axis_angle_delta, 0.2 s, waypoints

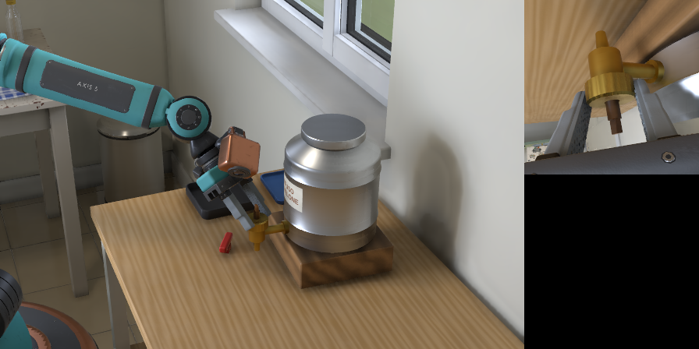R 679 -125 965, 58 -39 -71, 56 83 0, 42. Camera 767 -1520 1843, -5 87 -49, 100 5 -1

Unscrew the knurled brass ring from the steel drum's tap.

position: 0.0 -0.2 0.2; rotation: -0.02 -0.02 1.00 16.5; gripper: 3.2
